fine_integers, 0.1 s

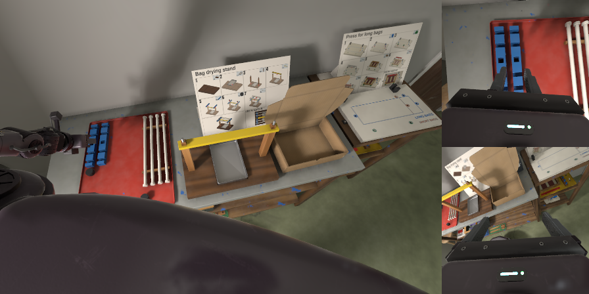R 320 -523 405, 64 42 -64, 33 -91 -26, 110. L 358 659 115, 50 19 -85, 34 -94 -1, 36. Base. Head 17 60. Camera 115 20 806, 47 15 -87, 30 -96 0
31960,-52348,40488,-25302,-2935,-10698,11000,35812,65890,11534,-28776,-4993,-8270,3606,0,0,0,3009,10501

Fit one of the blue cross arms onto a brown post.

31973,-52338,40481,-25296,-2933,-10712,11000,35994,69117,8571,-28094,-6476,-8537,3606,1,0,-2,2996,10499
